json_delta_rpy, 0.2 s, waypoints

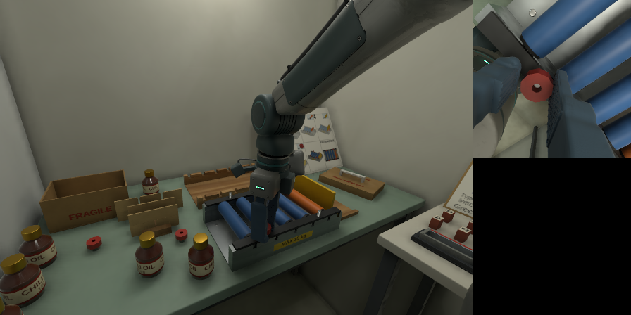R 368 -42 71, 1 0 -100, 55 -83 1, 33. Base. Camera 60 212 377, 82 -46 -34, -48 -88 3

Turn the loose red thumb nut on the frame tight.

{"arm": {"position": {"x": 0.8, "y": -1.9, "z": -0.2}, "rotation": {"roll": 0.1, "pitch": 0.1, "yaw": -0.1}, "grip": 0.43}, "base": {"forward": -0.2, "left": 0.0, "turn_left": 0.0}}
